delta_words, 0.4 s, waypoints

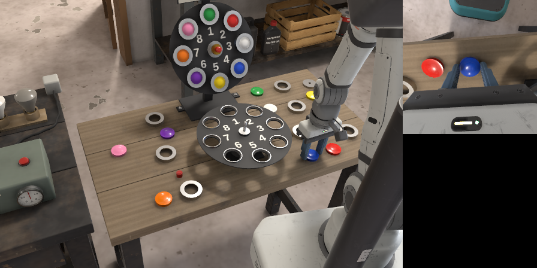R 341 829 819, 0 100 0, -92 0 -40, 43. Camera 847, 2 68 73, 100 -2 0

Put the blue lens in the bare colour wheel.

R left 19 up 79 near 3 close 4
